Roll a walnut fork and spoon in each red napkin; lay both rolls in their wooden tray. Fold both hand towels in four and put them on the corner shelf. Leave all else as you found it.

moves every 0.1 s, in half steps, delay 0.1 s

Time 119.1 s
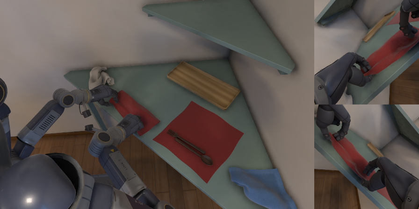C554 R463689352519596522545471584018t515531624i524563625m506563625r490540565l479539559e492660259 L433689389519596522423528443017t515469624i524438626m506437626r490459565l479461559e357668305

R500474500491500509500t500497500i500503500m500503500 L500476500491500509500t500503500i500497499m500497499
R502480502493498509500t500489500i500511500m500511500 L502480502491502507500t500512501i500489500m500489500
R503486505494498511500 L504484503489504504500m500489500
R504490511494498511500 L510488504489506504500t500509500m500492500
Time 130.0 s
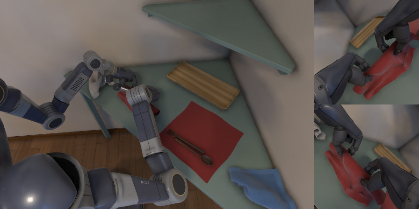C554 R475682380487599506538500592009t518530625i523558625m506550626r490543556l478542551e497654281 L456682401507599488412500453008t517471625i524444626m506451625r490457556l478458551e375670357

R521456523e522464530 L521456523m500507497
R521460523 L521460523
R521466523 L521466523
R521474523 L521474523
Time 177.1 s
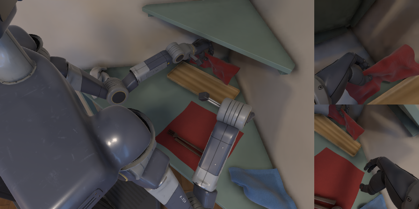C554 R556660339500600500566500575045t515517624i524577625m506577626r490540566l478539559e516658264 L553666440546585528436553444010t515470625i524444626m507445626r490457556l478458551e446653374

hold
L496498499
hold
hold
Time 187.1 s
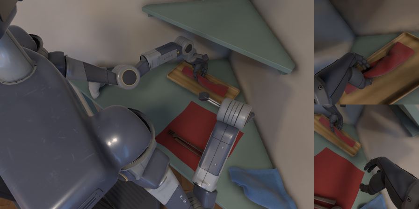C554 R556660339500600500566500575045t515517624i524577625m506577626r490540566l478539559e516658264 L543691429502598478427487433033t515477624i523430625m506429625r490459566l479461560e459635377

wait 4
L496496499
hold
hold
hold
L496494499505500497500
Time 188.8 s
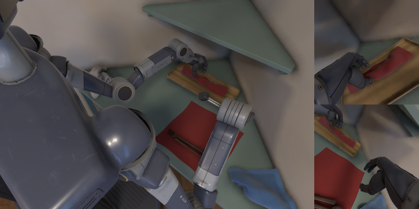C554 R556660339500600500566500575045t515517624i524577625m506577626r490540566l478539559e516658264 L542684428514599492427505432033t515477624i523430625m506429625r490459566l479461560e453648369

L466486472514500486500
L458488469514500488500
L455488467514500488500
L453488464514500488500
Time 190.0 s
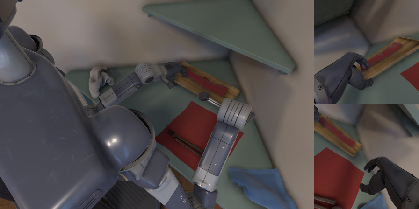C554 R556660339500600500566500575045t515517624i524577625m506577626r490540566l478539559e516658264 L513676409529594520434535433040t515481624i524426625m506425625r490459566l479461560e416672353

L425490474506492503500
L421490473508492503500
L423492474506492503500
L452494484
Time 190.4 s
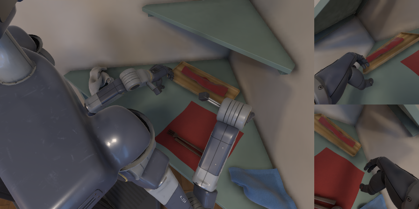C554 R556660339500600500566500575045t515517624i524577625m506577626r490540566l478539559e516658264 L497674404526593527438537431040t515481624i524426625m506425625r490459566l479461560e401675354

L483498495502498502500
hold
L500502498500500500500
R498498500 L498500500
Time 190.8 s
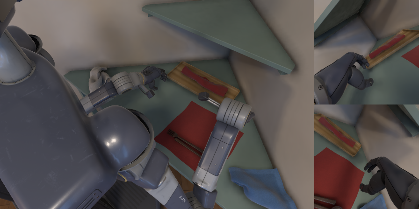C554 R556660339500600500566500575045t515517624i524577625m506577626r490540566l478539559e516658264 L491673402525593529439538430040t515481624i524426625m506425625r490459566l479461560e395675355

hold
hold
hold
hold
L500500500
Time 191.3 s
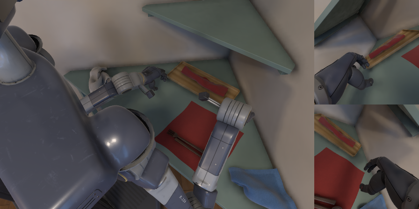C554 R556660339500600500566500575045t515517624i524577625m506577626r490540566l478539559e516658264 L491673402525593529439538430040t515481624i524426625m506425625r490459566l479461560e395675355

hold
hold
hold
B498498500
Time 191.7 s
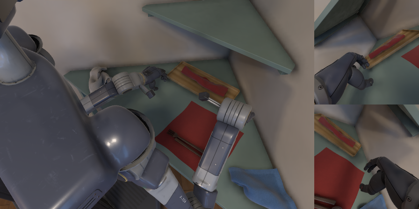C554 R556660339500600500566500575045t515517624i524577625m506577626r490540566l478539559e516658264 L491673402525593529439538430040t515481624i524426625m506425625r490459566l479461560e395675355

B492490500
B483480499
R499498492 B474470499
B467462499
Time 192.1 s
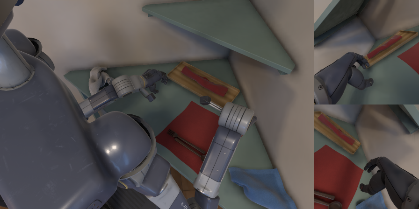C554 R557660332500600499566501575045t515517624i524577625m506577626r490540566l478539559e517658259 L492674395525593528439538430040t515481624i524426625m506425625r490459566l479461560e396675349

B463456499
B461454499
B461454499
B463457498
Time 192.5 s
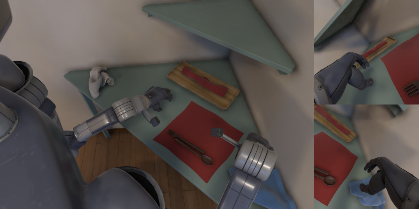C554 R561660305500600500566500575045t515517624i524577625m506577626r490540566l478539559e520658235 L497673368525592529439538431040t515481624i524426625m506425625r490459566l479461560e400675326

B467462498
B473469499
B481478500
B490488500
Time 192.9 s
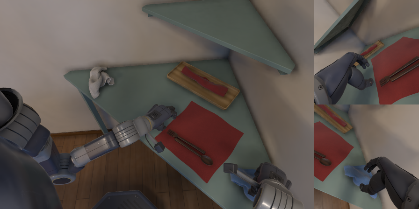C554 R564660284500600500567500574045t515517624i524577625m506577626r490540566l478539559e523658212 L500673347525592529438538431040t515481624i524426625m506425625r490459566l479461560e403675303

hold
hold
hold
hold
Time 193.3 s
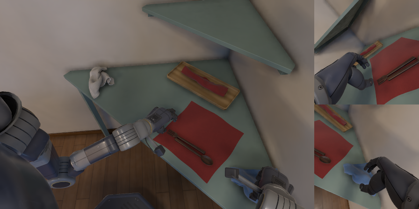C554 R564660283500600500567500575045t515517624i524577625m506577626r490540566l478539559e524658208 L500674346525593528439538431040t515481624i524426625m506425625r490459566l479461560e403675300

hold
hold
hold
hold
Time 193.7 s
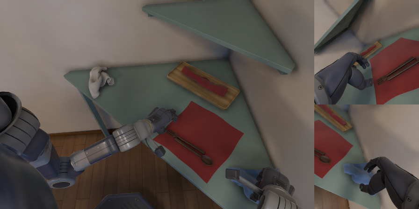C554 R564660282500600500567500574045t515517624i524577625m506577626r490540566l478539559e523658208 L500673345525593528438538431040t515481624i524426625m506425625r490459566l479461560e404675300

hold
L498498502
L497494504503498496500
L496488512505494493500
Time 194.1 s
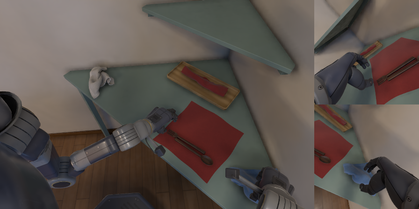C554 R564660282500600500567500574045t515517624i524577625m506577626r490540566l478539559e524658208 L500673346525592529439538431040t515481624i524426625m506425625r490459566l479461560e404675299

L497482518506490489500
L496476524508488485500
L498470528511488481500
L495464530514486478500
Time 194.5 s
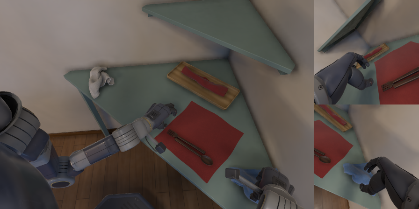C554 R564660282500600500567500574045t515517624i524577625m506577626r490540566l478539559e524658208 L500669350531588536448547429040t515481624i524426625m506425625r490459566l479461560e403675300

L495456532516486476500
L495450532518486473500
L495442530521488469500
L494436523524492465500
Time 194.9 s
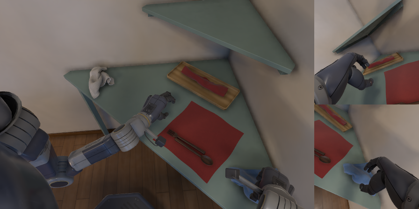C554 R564660282500600500567500574045t515517624i524577625m506577626r490540566l478539559e524658208 L500660357541577548464562431040t515481624i524426625m506425625r490459566l479461560e401675300

L495432517524496463500
L497430508526500464500
L500430498526506466500
L502432484527512468500
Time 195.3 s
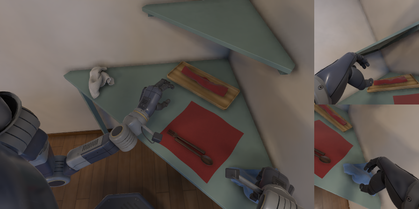C554 R564660282500600500567500574045t515517624i524577625m506577626r490540566l478539559e524658208 L501642361559551563487583445040t515481624i524426625m506425625r490459566l479461560e398675301

L506436473527518470500e485498496
L510444461525524471500e485498492
L514452452524528477500e485498492
L520468438521534485500e485498494
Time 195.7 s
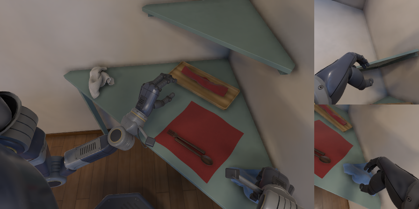C554 R564660282500600500567500574045t515517624i524577625m506577626r490540566l478539559e524658208 L504628354576524560499593463040t515481624i524426625m506425625r490459566l479461560e395674300

L523484433517538493500e487498494
L527500429512542500500e489498492
L534518424509544509500e493498491
L538536423503546521500e501500494
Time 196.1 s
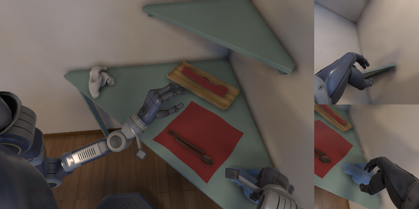C554 R564660282500600500567500574045t515517624i524577625m506577626r490540566l478539559e524658208 L510626339591517537492597475040t515481624i524426625m506425625r490459566l479461560e392674298

L540554427497544534500e509502497
L538566439493536541500
L531572456493528545500
L523572471493520547500
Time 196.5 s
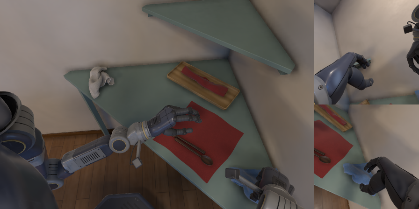C554 R564660282500600500567500574045t515517624i524577625m506577626r490540566l478539559e524658208 L519640323590542509461590479040t515481624i524426625m506425625r490459566l479461560e393674297

L513570484493514547500
L500568498492508549500
L491564507493502547500
L483558516493496545500
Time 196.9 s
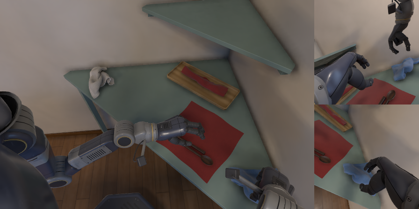C554 R564660282500600500567500574045t515517624i524577625m506577626r490540566l478539559e524658208 L521657320570572498430568479040t515481624i524426625m506425625r490459566l479461560e399675300

L478554523493492545500
L471550528493488543500e526500526
L464544533495484542500e522500528
L460538536496480538500e521498523
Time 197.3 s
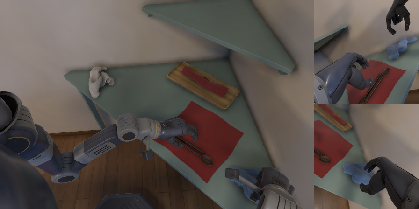C554 R564660282500600500567500574045t515517624i524577625m506577626r490540566l478539559e523658208 L516668325546589497415544472040t515481624i524426625m506425625r490459566l479461560e405675304

L459532532497480534500e519498521
L458526534497480532500e517498521
L461520532498480528500e517496521
L461514528498480524500e513496518
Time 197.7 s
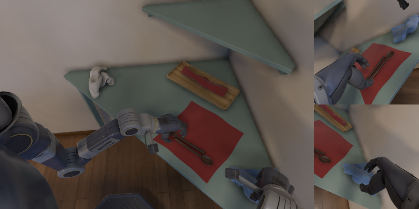C554 R564660282500600500567500574045t515517624i524577625m506577626r490540566l478539559e524658208 L507676333522598500412519457040t515481624i524426625m506425625r490459566l479461560e409674308

L464510525499482520500e512498516
L469508519499484516500e510498514
L473506516500486514500e508498511
L478502513498490510500e507496509
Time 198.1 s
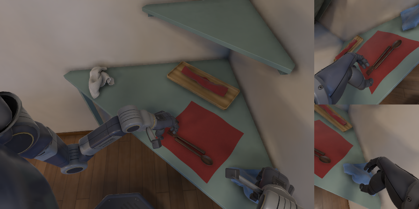C554 R564660282500600500567500574045t515517624i524577625m506577626r490540566l478539559e524658208 L499679338506600500417505445040t515481624i524426625m506425625r490459566l479461560e411674312

L485502508499494508500
L491500505499496504500
hold
hold
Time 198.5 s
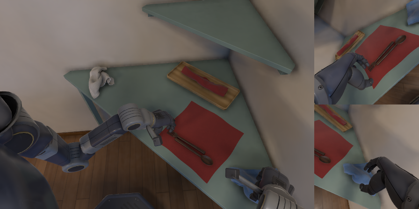C554 R564660282500600500567500574045t515517624i524577625m506577626r490540566l478539559e524658208 L495680340500600500420500440040t515481624i524426625m506425625r490459566l479461560e412674313

R494500501t500501500i500499500m500499500 Lt500499500i500501500m500501500
R476510512500496498500t500509500i500491500m500490500 L496500497t500491500i500509500m500509500
R458520526502494498500t500512500i500488500m500488500 L496502497502500498500t500488500i500512500m500512500
R451526531502492498500t500511500i500488500m500487500 L496502497t500489500i500511500m500511500
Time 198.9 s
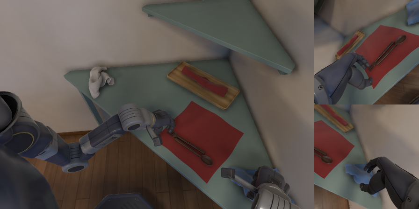C554 R561661284501600500565500576037t515521624i524572626m506572626r490540566l478539559e522659209 L495680340500600500420500440032t515477624i524430626m506430626r490459566l479461560e412674313

R453526531502492498500t500509500i500494500m500494500 L496504497502500498500t501497499i500502499m500502499l500500499
R455526529502492498500t500503500i500496500m500496500 L496506497502500498500t500500501i500502500m500502500l500500499
R455528527500492498500t500503500e468518509 L496508497502500498500t501500500i500502500m500502500
R458530526500490498500t500501499i499497499m500497499e467516507 L496508497502500498500t500494499i499505499m500505499r500500498l500500499
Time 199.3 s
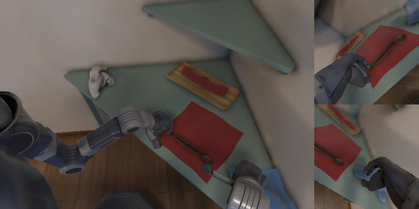C554 R551668291502600502561498579018t515531624i524563626m506563626r490540566l478539559e515665212 L495681340501600502420502440019t515471624i524437625m506437625r490459566l479461559e410674311

R460530524502490498500t500501500i500499500m500499500e462518508 L496508497502500498500t500498500i500501500m500501500r500500501l500500501
R462530524502492498500 L496510497r500500501l500500501
R464530525502492498500 L498510498502502498500
R464530523502492498500 L498512500
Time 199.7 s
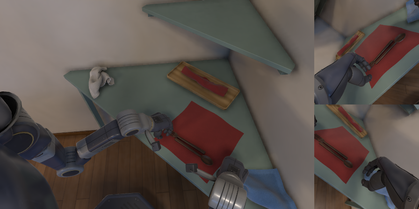C554 R544674296503600503556496583015t515531624i524562625m506562626r490540566l478539559e506669214 L495683339502600503420503440014t515468624i523439625m506439625r490460566l479461560e408674309

R466530521502492498500 L496512499502500498500
R470530522502492498500 L496512499
R470532522500492498500e465506505 L498512498503500496500
R470534524e478502497 L498516498
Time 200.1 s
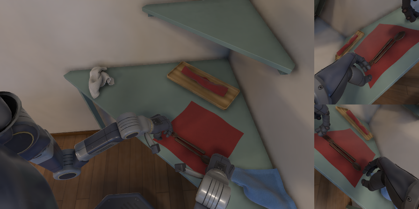C554 R537680301504600504551494586015t515532624i524562626m506562626r490540566l478539559e496672216 L494686340503600504420505441015t515469624i524439625m506439625r490460566l478461560e406675307

R472536522e498498486 L498518498
R477534519e520492475 L498520500
R482530513e531488472 L498520500
R489524506e528488476 L498516500
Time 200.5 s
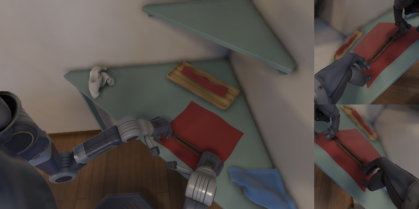C554 R531689306504600504549494587015t515532624i524562626m506562626r490540566l478539559e495671214 L494690339504600505420506441015t515469624i524439625m506439625r490460566l478461560e403675304

R496518499e521492481 L498512500
R498512498 L500510500
R498510500 L498508500
R498508500e509494491 L498506500
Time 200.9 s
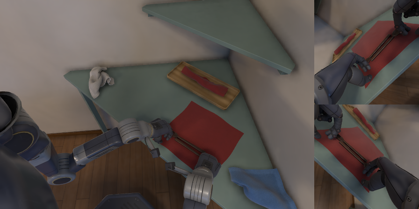C554 R530693307504600504549494587015t515532624i524562626m506562626r490540566l478539559e500670210 L494693339504600505420506441015t515469624i524439625m506439625r490460566l478461560e402675303

Re516492490 L498504500
hold
R500502500
hold
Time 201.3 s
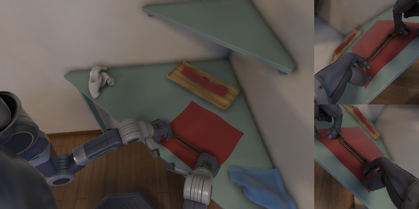C554 R530694307504600504549494587015t515532624i524562626m506562626r490540566l478539559e502668208 L494694339504600505420506441015t515468624i524439625m506439625r490460566l478461560e401675302

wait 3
R502500502t500496501i500503500m500503500 L502502502t500504500i500497500m500496500
R503500505t500494501i500504500m500504500 L503502505t500505500i500496500
R503502505t500491501i500506500m500506500 L503502505t500507500i500494500m500494500
R503502505t500494500i500503500m500503500 L503500505t500506500i500496500m500497500
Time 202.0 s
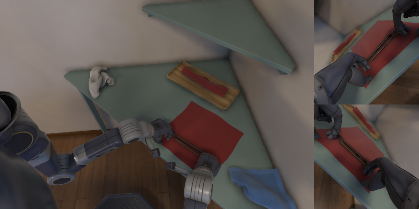C554 R531694307504600504549494587019t515530625i524564626m506564626r490540566l478539559e501669210 L495694340504600505420506441020t515471624i524436625m506436625r490460566l478461560e402675303

R503502505t499489500i500506500m500506500 L503500507t500509500i500494500m500494500
R503502505t499492500i500502500m500502500 L503500507i500497500m500497500
R503502505t499488499i500507500m500507500 L503500505t499511499i500494500m500494500
R504502503t499489499 L501500504
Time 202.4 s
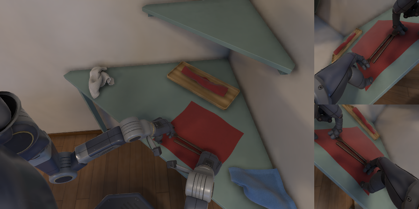C554 R532694309504600504549494587032t516523624i524570626m506570626r490540566l478539559e501669211 L496694341504600505420506441033t516478624i524430625m506430625r490460566l478461560e403675304

L500500502500500500500t498508500m500496500
hold
Lt499502501
Rt498498501 Lt499500501
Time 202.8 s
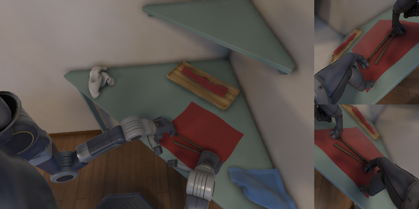C554 R532694309504600504549494587045t516515623i524575626m506574626r490540566l478539559e501670212 L496694342504600505420506440045t515485624i524426625m506426625r490460566l478461560e404675305

Rt498499501
Rt498500501 Lt499499500
Rt498501501 Lt499498500
Rt498501501 L500502500t499497500
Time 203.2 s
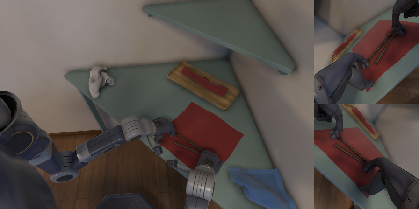C554 R532694309504600504549494587045t516515624i524575626m506574626r490540566l478539559e501670212 L496694342504600505420506440044t515485624i524426625m506425625r490460566l478461560e404675305

R500502500500500500500t498502501 L500502500498500500500t499497500
R502504500497500504500t497502500 L500504502495500503500t499497500
R502504500497498506500t497503500 L500506502495500503500t499497500
L500506502
Rt498503500 L498508500t499497500
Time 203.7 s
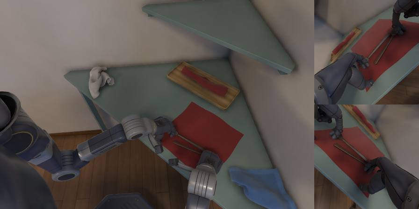C554 R532694309502600503549497587043t515516625i524575626m506574626r490540566l478539559e501670214 L496694342502600503420504440041t515482624i524426625m506426625r490460566l478461560e405674306

R500504500t498503499
hold
hold
R502504500t500506500i500494500m500494500 Lt500494500i500505500m500505500
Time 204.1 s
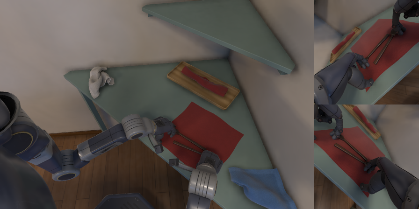C554 R532694309501600503549497587041t514519625i524575626m506574626r490540566l478539559e501670214 L496694342502600502420503440041t515481624i524426625m506426625r490460566l478461560e405674306

Rt501505500 Lt500495500
Ri500494500m500494500 Li500505500m500505500
R500504500t500504500i500494500m500494500 Lt500495500i500505500m500505500
Rt500504500i500494500m500494500 Lt500495500i500505500m500505500
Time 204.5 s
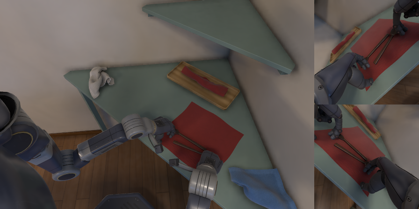C554 R532694309501600503549497587032t515522624i524569626m506569626r490540566l478539559e501670214 L496694342502600502420503440035t515480625i524431625m506430625r490460566l478461560e405674306

Rt500504500i500494500m500494500 Lt500494500i500505500m500505500
R500506502t500505500i500494500m500494500 Lt500493500i500505500m500505500
Rt500505500i500494500m500494500 Lt500493500i500505500m500505500
Rt500506500i500494500m500494500 Lt500493500i500505500m500505500
